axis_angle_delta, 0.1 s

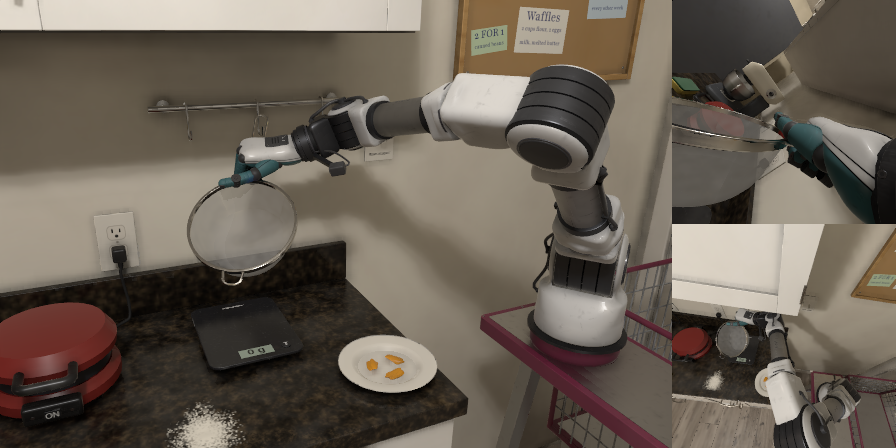R 838 -382 274, 39 -40 -83, 89 -7 45, 0, tips 65 95 79, 22 43 60, 5 45 56, -12 42 48. Camera 1055 557 562, -37 -86 -34, -92 40 1

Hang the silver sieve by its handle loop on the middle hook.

position: -0.4 -1.1 -0.7; rotation: 0.10 0.11 0.99 0.5; thumb: 0.0 0.1 0.0; index: 0.1 0.1 -0.3; middle: 0.0 0.3 -0.2; ring: 0.0 0.2 -0.2
